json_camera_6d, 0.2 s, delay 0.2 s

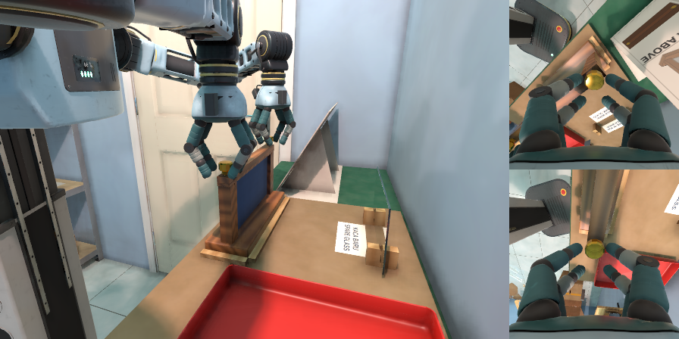R -55 -4 459, 0 96 29, 99 5 -16, 31, tips 19 -23 131, 19 24 131, -19 22 131, -19 -22 131. L 46 -79 702, 0 95 30, 87 -15 48, 30, tips 19 23 130, 19 -23 131, -19 -20 130, -19 20 130. Base. Camera 328, -1 -96 -29
{"right": {"position": [-0.055, -0.004, 0.459], "rotation": [0.163, -0.290, 0.943, 0.987, 0.048, -0.156], "gripper": 0.031, "thumb": [0.019, -0.023, 0.131], "index": [0.019, 0.024, 0.131], "middle": [-0.019, 0.022, 0.131], "ring": [-0.019, -0.022, 0.131]}, "left": {"position": [0.046, -0.079, 0.702], "rotation": [-0.500, -0.256, 0.827, 0.866, -0.150, 0.477], "gripper": 0.030, "thumb": [0.019, 0.023, 0.130], "index": [0.019, -0.023, 0.131], "middle": [-0.019, -0.020, 0.130], "ring": [-0.019, 0.020, 0.130]}, "base": [0.000, 0.000, 0.000]}

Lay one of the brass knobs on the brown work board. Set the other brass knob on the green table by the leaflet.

{"right": {"position": [-0.069, -0.007, 0.471], "rotation": [0.961, -0.083, 0.263, 0.275, 0.278, -0.920], "gripper": 0.031, "thumb": [0.019, -0.024, 0.131], "index": [0.019, 0.024, 0.131], "middle": [-0.019, 0.022, 0.131], "ring": [-0.019, -0.023, 0.131]}, "left": {"position": [0.027, -0.079, 0.703], "rotation": [0.567, -0.248, 0.785, 0.824, 0.164, -0.543], "gripper": 0.030, "thumb": [0.019, 0.024, 0.131], "index": [0.019, -0.023, 0.131], "middle": [-0.019, -0.024, 0.131], "ring": [-0.019, 0.023, 0.131]}, "base": [0.000, 0.000, 0.000]}
